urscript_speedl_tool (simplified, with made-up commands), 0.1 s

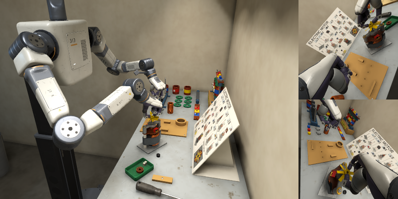R 11 478 893, -1 100 6, 86 -3 51, 8, tips 18 30 107, 19 61 109, 6 45 62, -10 43 56, -22 42 51. L 41 481 1120, -3 100 1, -73 -3 69, 0, tips 21 -43 80, 18 -44 123, 6 -44 74, -10 -41 66, -22 -39 60. Base. Camera 644, 0 39 92, 100 1 0

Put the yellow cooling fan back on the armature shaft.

right: speedl(in_tool([0.001, -0.004, 0.001, 0.00, 0.00, 0.00]), a=5)
right: rq_move(255)
right: set_thumb([0.000, 0.000, 0.000])
right: set_index([0.000, 0.000, 0.000])
right: set_middle([0.000, 0.000, 0.000])
right: set_ring([0.000, 0.000, 0.000])
right: set_little([0.000, 0.000, 0.000])
left: speedl(in_tool([0.000, 0.000, 0.000, 0.00, 0.00, 0.00]), a=5)
left: rq_move(255)
left: set_thumb([0.000, 0.000, 0.000])
left: set_index([0.000, 0.000, 0.000])
left: set_middle([0.000, 0.000, 0.000])
left: set_ring([0.000, 0.000, 0.000])
left: set_little([0.000, 0.000, 0.000])
set_base([0.000, 0.000, 0.00])
